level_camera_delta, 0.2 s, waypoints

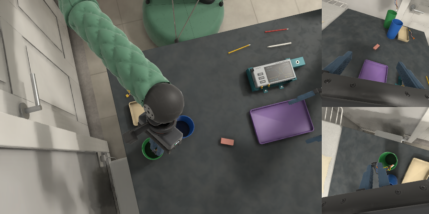R -6 812 19, -7 89 -45, -70 27 66, 13. L 415 851 100, -77 56 -29, -34 2 94, 110. Camera 1031, 0 99 16, 100 0 0

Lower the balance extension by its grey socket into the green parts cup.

R500511478500501499496 L500499500500500500500
